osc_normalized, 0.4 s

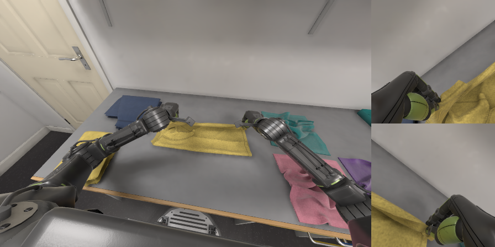R 557 -223 859, 27 1 -96, 96 -1 27, 0, tips 15 40 125, 21 51 126, 4 49 125, -13 46 121, -28 49 110. L 496 122 912, 28 0 -96, -96 0 -28, 0, tips 13 -43 124, 22 -50 126, 3 -51 125, -12 -46 122, -27 -49 109. Base. Head 9 49. Camera 100 11 1347, 65 10 -75, 15 -99 0

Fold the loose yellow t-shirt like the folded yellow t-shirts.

[-0.083, -0.001, -0.054, 0.000, -0.082, 0.000, 1.00, 0.000, 0.000, 0.000, 0.000, 0.000, 0.000, 0.000, 0.000, 0.000, 0.000, 0.000, 0.000, 0.000, 0.000, 0.000, -0.198, -0.005, -0.172, 0.000, -0.091, -0.001, 1.00, 0.000, 0.000, 0.000, 0.000, 0.000, 0.000, 0.000, 0.000, 0.000, 0.000, 0.000, 0.000, 0.000, 0.000, 0.000, 0.000, 0.000, 0.000, 0.000, 0.000]
